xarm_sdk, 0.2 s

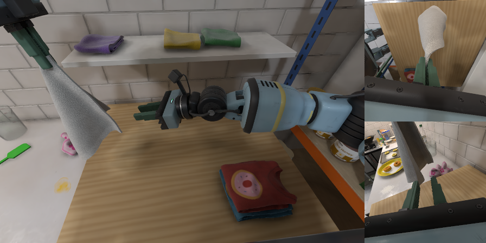R 510 78 1084, 25 92 -29, 96 -26 0, 25. L 508 246 1245, -8 -19 -98, 97 -25 -3, 3. Base. Head -6 45. Camera 152 -8 1392, 71 -7 -70, -10 -100 0
right.set_servo_cartesian([510.3, 77.7, 1084.3, 179.2, -72.9, 75.5])
right.set_gripper_position(190)
left.set_servo_cartesian([508.1, 246.1, 1244.7, -178.3, 11.7, 76.1])
left.set_gripper_position(21)
base.move(0.0, 0.0, 0.0)
head.move(-5.6, 44.7)

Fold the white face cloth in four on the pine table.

left.set_servo_cartesian([508.1, 246.1, 1244.8, -178.3, 11.7, 76.2])
left.set_gripper_position(10)
base.move(0.1, 0.0, 0.0)
